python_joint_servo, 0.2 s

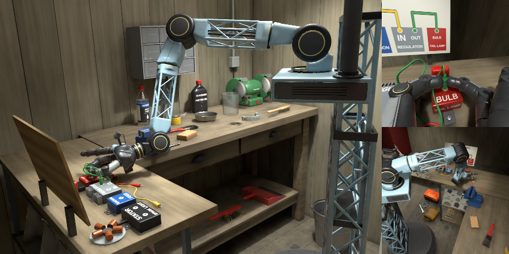R joints -4 79 24 98 -33 -60 74, 791 438 59, 67 71 -21, 73 -69 -2, 6, tips 0 -16 158, 30 124 158, 0 13 160, -30 123 159. Torso joints 716. Base. Camera 32 1384 510, 34 -91 -25, -94 -34 -4
arm.servo_j([-0.062, 1.371, 0.420, 1.711, -0.572, -1.053, 1.287])
arm.gripper.move(0.006)
arm.move_thumb(0.000, -0.016, 0.158)
arm.move_index(0.030, 0.124, 0.158)
arm.move_middle(0.000, 0.013, 0.160)
arm.move_ring(-0.030, 0.123, 0.159)
torso.move(0.716)
base.move(0.000, 0.000, 0.000)

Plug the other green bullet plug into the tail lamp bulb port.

arm.servo_j([-0.064, 1.379, 0.419, 1.703, -0.575, -1.053, 1.287])
arm.gripper.move(0.000)
arm.move_thumb(0.000, 0.002, 0.145)
arm.move_index(0.030, 0.115, 0.165)
arm.move_middle(0.000, -0.017, 0.139)
arm.move_ring(-0.030, 0.115, 0.165)
